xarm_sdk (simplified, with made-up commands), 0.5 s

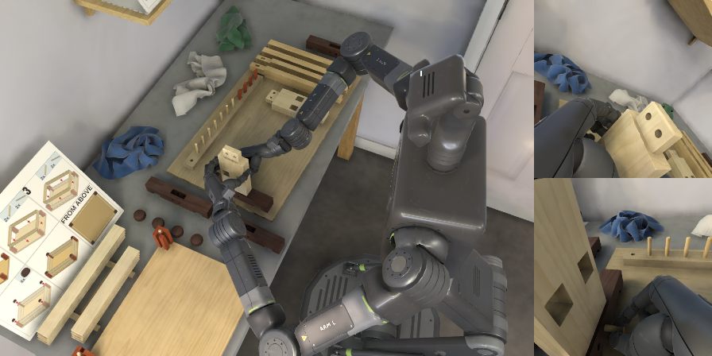R 492 -125 28, 22 64 -74, 95 -32 0, 0, tips 16 38 124, 17 55 126, 6 45 63, -10 43 56, -22 42 51. L 492 -77 158, -24 -93 -27, -97 25 -1, 74, tips 16 -3 125, 22 -92 125, 5 -92 125, -11 -92 122, -28 -90 109. Base. Camera 183 617 1223, 16 -53 -83, -97 -25 -3
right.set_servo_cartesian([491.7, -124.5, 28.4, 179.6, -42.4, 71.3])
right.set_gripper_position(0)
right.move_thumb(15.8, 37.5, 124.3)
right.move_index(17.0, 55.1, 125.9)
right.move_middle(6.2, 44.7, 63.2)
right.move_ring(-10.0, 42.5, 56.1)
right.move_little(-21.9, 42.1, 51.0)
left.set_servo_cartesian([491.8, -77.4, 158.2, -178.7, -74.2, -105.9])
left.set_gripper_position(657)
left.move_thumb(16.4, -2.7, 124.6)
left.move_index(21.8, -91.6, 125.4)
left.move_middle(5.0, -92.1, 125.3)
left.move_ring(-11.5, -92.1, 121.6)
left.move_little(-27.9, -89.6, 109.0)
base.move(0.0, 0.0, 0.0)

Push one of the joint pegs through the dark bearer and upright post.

right.set_servo_cartesian([494.2, -117.6, 28.9, 179.6, -42.4, 71.3])
right.move_thumb(17.8, 46.8, 121.3)
right.move_index(18.1, 46.0, 122.7)
right.move_middle(6.1, 44.7, 63.2)
right.move_ring(-10.5, 42.0, 56.5)
right.move_little(-21.6, 42.2, 51.1)
left.set_servo_cartesian([491.5, -77.3, 153.3, -179.8, -73.9, -105.1])
left.set_gripper_position(526)
left.move_thumb(11.7, -36.6, 120.6)
left.move_index(20.0, -73.9, 124.7)
left.move_middle(4.1, -82.5, 124.3)
left.move_ring(-11.3, -87.7, 121.8)
base.move(0.1, -0.3, 0.0)
